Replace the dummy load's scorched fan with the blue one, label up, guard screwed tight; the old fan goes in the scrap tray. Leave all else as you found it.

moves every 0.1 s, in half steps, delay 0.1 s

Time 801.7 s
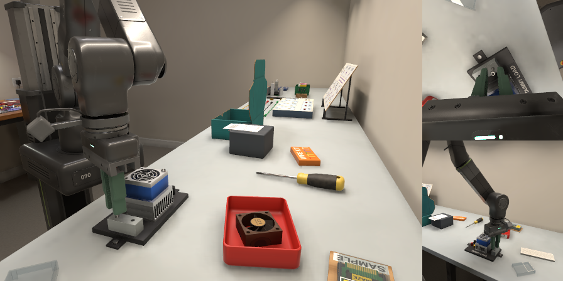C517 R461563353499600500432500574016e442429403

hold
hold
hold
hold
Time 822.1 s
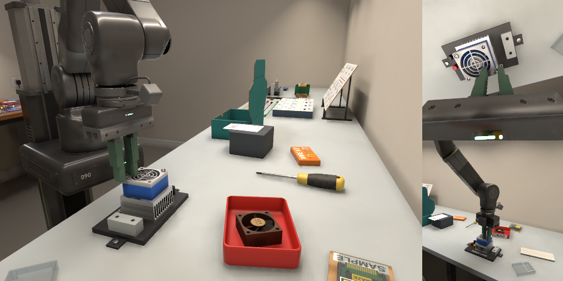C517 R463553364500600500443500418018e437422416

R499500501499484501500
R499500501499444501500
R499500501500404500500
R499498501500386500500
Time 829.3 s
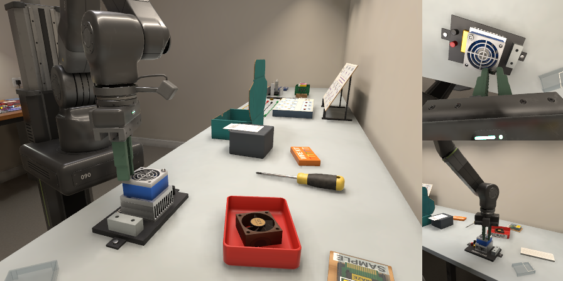C517 R462553364500600500512500401014e437422416

R499498501500382500500
R499500501500382500500
R500500500500384500500
R500498500500384500500
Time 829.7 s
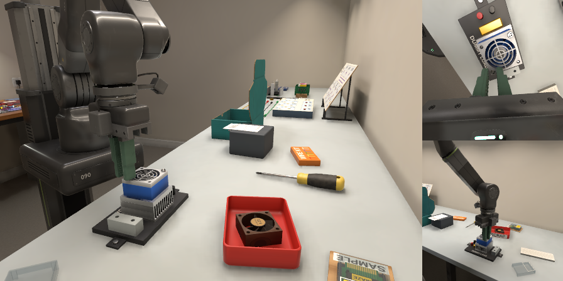C517 R462553364500600500585500447014e437422416

R499498501500384500500
R499498501500384500500
R499500501500382500500
R499500501500382500500
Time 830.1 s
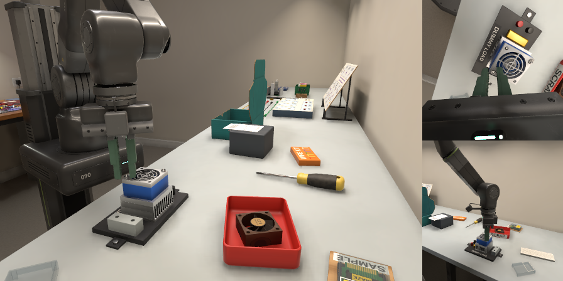C517 R462553364500600501595500532014e437422416

R499500501500384500500
R500498503500384500500
R500498503500384500500
R499498501500384500500
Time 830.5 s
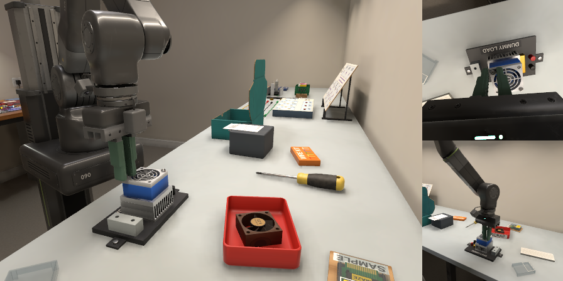C517 R462553364500600501534499594014e437422416

R499500501500384500500
R499500501499382499500
R499498501499382499500
R499498501500384500500
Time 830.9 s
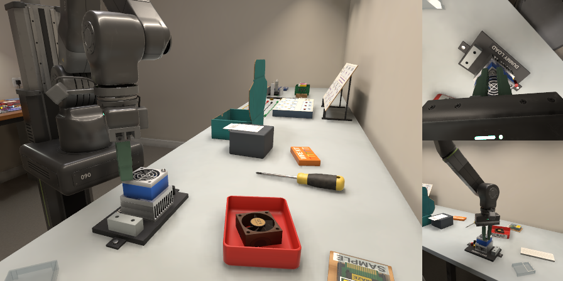C517 R462553364500600500449500586014e437422416

R500498500500384500500
R500500500500384500500
R499498501500384500500
R499498501500384500500
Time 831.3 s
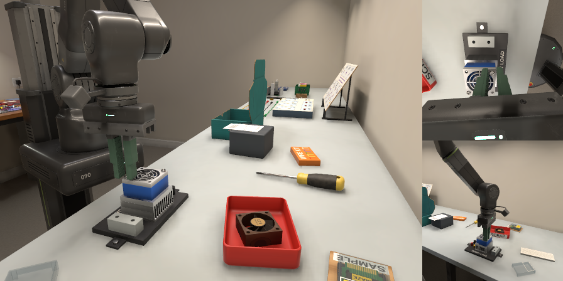C517 R462553364500600500401500515014e437422416

R499498501499390499486
R499500501499426499500
R499500501500466500500
hold
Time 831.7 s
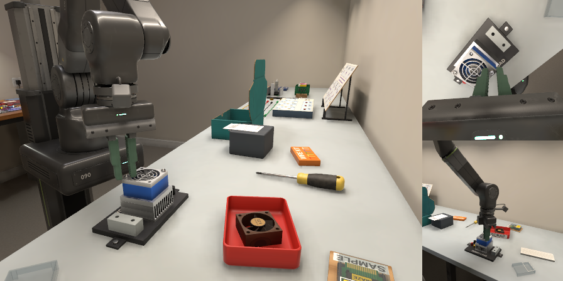C517 R462553364500600499413500450013e437422416

hold
R497498500500500500500
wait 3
R497498500500550500500
R497498500500600500500
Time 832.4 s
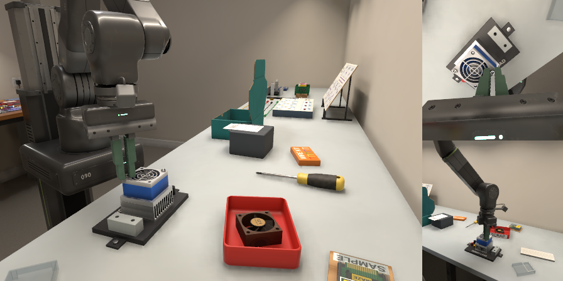C517 R463553364500600500415500448007e437422416

R497498500500618500500
R497498500499620501500
R497498500499620501500
R497498500500620500500
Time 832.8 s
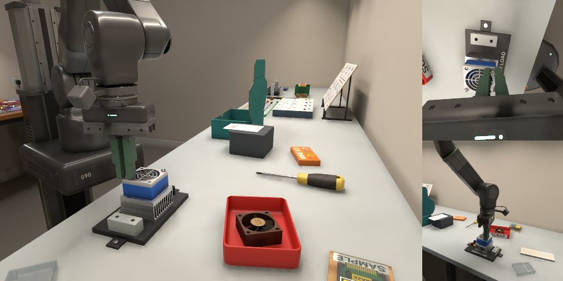C517 R463553364500600500403500526007e437422416

R497498500500620500500
R497498500500620500500
R497498500500620500500
R496498502501620501500
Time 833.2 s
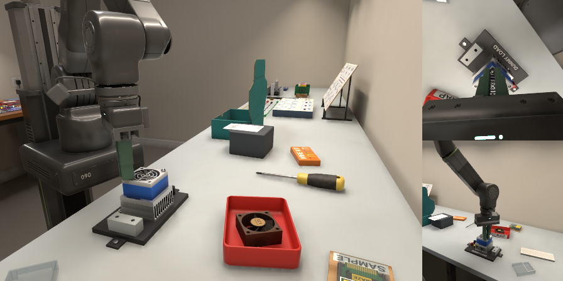C517 R463553364500600500450500587007e437422416

R496498502501620501500
R496498502500620500500
R496498502500620500500
R496498502500620500500
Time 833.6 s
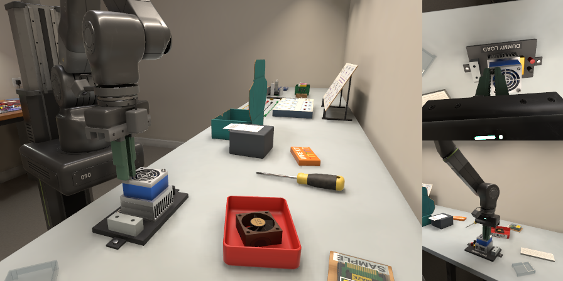C517 R463553364500600500547500588007e437422416

R496498502501620501500
R496498502501620501500
R496498502500620500500
R497498503500620500500
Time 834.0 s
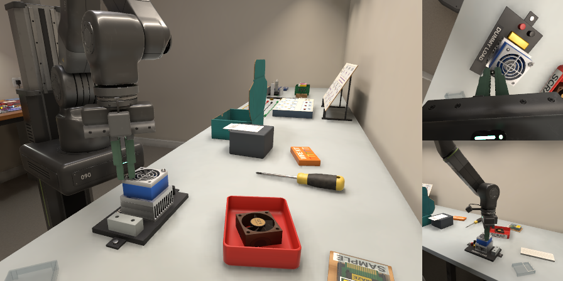C517 R463553364500600501598500519007e437422416

R497498503500620500500
R499498501500620500500
R499498501500620500500
R499498501500618500500
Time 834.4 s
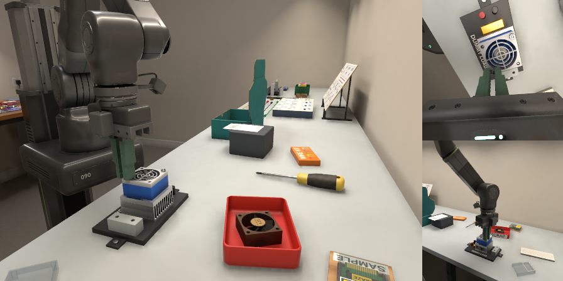C517 R463554364501600500575500434007e437422416

R499498501500618500500
R499498501500618500500
R499498501500618500500
R499498501500610500510
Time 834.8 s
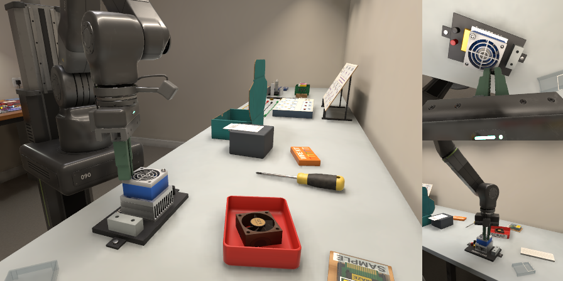C517 R463554364501600500495500400007e437422416

R497498500500574500506
R497498500500534500500
hold
R500498503500502500500
